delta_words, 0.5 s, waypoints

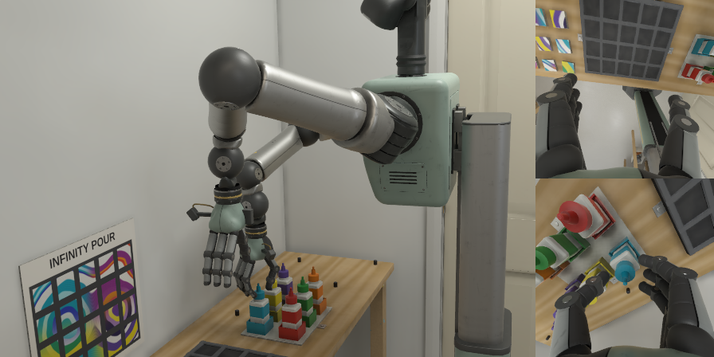R -50 625 1554, 1 100 -1, -85 0 -52, 49, tips 0 -32 145, 23 28 146, 0 35 147, -23 28 146. L -96 450 1243, 0 100 0, 37 0 93, 126, tips 0 76 145, 23 -74 147, 0 -74 147, -23 -74 147. Base. Camera 1575, -1 20 98, 100 4 0

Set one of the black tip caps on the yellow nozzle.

R right 2 up 72 away 2 tipaway 0 open 13t500491500i500511500m500504500r500511501 L right 0 B500500500
